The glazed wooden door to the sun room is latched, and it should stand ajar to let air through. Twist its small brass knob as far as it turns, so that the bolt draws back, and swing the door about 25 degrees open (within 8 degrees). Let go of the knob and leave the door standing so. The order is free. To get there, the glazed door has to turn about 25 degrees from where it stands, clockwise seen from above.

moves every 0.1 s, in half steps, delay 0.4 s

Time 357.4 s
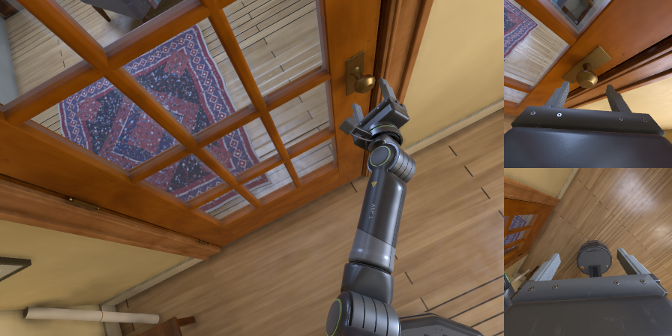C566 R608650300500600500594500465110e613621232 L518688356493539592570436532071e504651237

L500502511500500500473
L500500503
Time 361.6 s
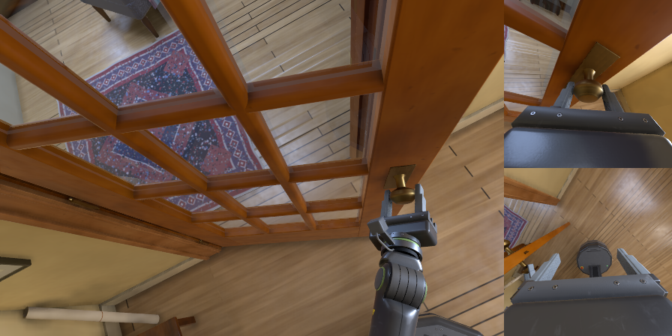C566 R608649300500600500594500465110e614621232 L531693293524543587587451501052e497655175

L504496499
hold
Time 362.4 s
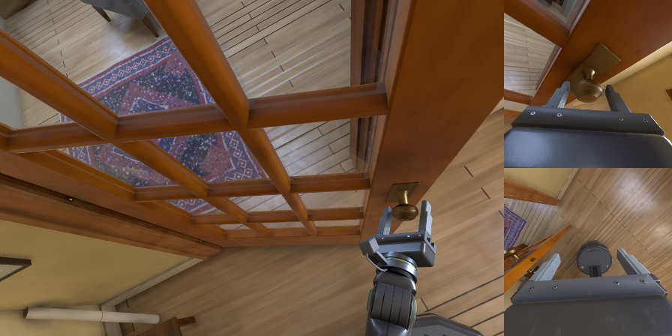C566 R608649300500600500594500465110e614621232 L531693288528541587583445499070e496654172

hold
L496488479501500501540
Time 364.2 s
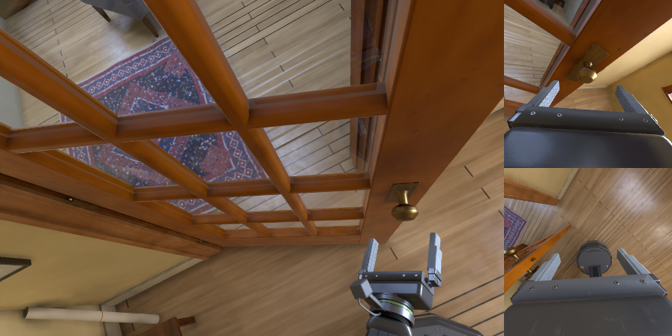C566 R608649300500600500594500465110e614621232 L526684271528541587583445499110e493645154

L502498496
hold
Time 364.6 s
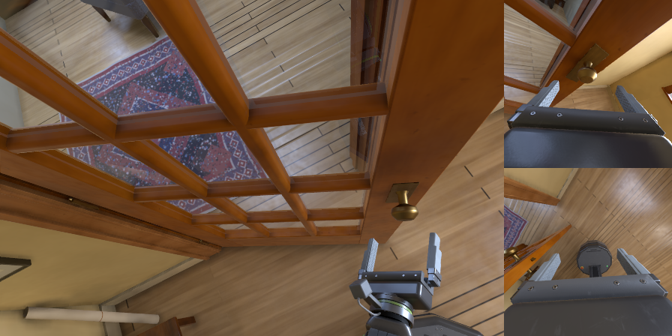C566 R608650300500600500594500465110e614621232 L526685271528541587583445499110e493645154

hold
hold
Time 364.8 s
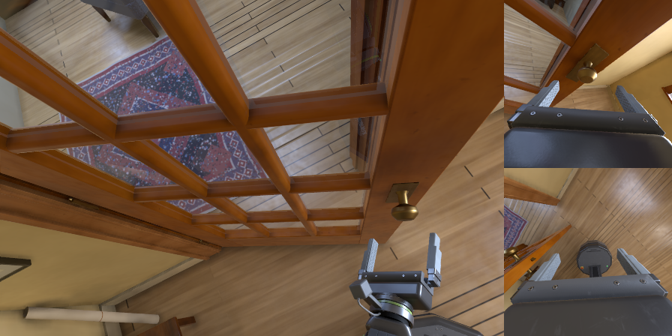C566 R608649300500600500594500465110e614621232 L526685271528541587583445499110e493645154

done
